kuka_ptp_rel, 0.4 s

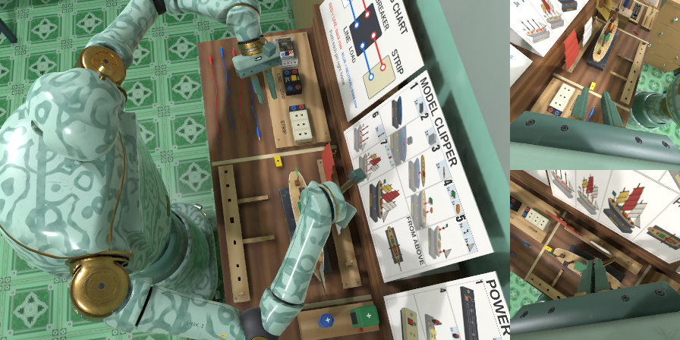R joints 76 25 -50 95 108 -123 -126, 563 -98 245, 27 26 -93, 71 -71 1, 3. L joints 61 66 -44 117 -100 83 -57, 457 215 237, 17 -64 -75, -97 -25 -1, 24. Torso joints 310. Base. Camera 372 -375 1225, 2 37 -93, 99 -14 -3

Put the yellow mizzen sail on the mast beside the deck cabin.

R: PTP_REL {A1 2.69, A2 -3.58, A3 0.50, A4 -2.76, A5 7.34, A6 -2.74, A7 -11.40}
R: GRIP(0.3)
